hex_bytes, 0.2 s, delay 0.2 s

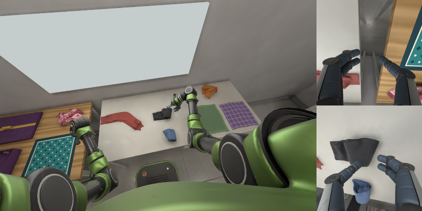R 122 821 485, -21 98 -5, 95 22 23, 36, tips 0 -26 145, 12 27 146, -12 27 146. L -522 818 243, 0 100 0, -99 0 -15, 42, tips 0 30 145, 12 -29 147, -12 -29 147. Base. Head -11 57. Camera 1700, 0 84 54, 100 0 0

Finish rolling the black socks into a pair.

7E18708348F485C8F6AF1800800800800800800800800800800800800800800800AA2800800800800800800800800800800800800800800
